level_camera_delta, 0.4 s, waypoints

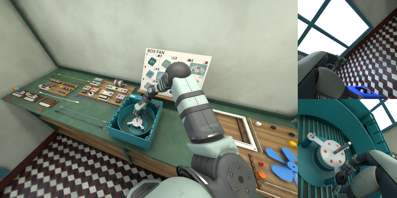R -58 589 426, 0 100 1, -92 0 -40, 31, tips 12 18 104, 20 61 105, 5 61 105, -9 34 56. L -548 485 -310, 0 100 0, 99 0 -13, 81, tips 13 10 103, 18 -89 104, 3 -89 105, -11 -90 102. Base. Head -31 46. Camera 654, 0 72 70, 100 0 0

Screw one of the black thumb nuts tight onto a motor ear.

R500501499500412500499t500500500i500500500m500499500r500500499 L500500500 B500500500
